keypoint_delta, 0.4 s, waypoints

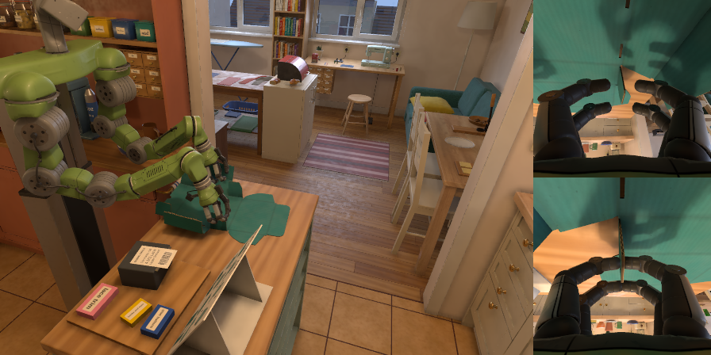R -133 758 975, 42 91 -6, 15 0 99, 0, tips 19 -8 129, 18 6 131, -18 5 130, -18 -6 129. L -161 720 1203, 43 90 2, 10 -7 99, 29, tips 18 23 131, 18 -22 130, -18 -22 130, -18 23 131. Base. Camera 808, 2 51 86, 100 -3 0

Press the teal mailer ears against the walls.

R497502501502499499501499499t500500499i500499500m500499500r500501500 L517497501476509496474509508t500497498i500505498m500506498r500494497 B500500500
